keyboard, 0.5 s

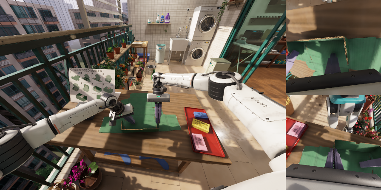R 91 477 358, 0 84 -54, -100 -1 -2, 3. L -64 525 388, 36 91 21, -93 38 -2, 0. Base. Head -18 38. Camera 1361, 0 61 79, 100 0 0

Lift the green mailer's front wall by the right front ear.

R> a1 f7 w14 x3 L> w2
